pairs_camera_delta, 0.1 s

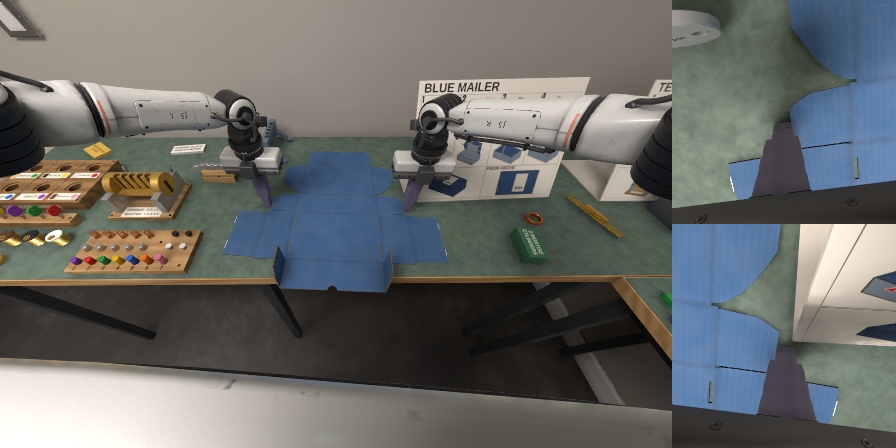R 200 -50 629, 1 61 80, 100 3 -3, 0. L -195 -63 639, 0 61 80, 100 3 -2, 0. Base. Head 4 53. Camera 1332, 0 -61 -80

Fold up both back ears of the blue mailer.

R: position x=-4 y=-3 z=-2 rotation rx=+0.1 ry=-0.1 rz=+0.2 grip=+1 | L: position x=+3 y=-3 z=-2 rotation rx=+0.0 ry=+0.2 rz=-0.2 | base forward=+0 left=+0 turn_left=+0.0 | head pan=+0.0 tilt=-0.1
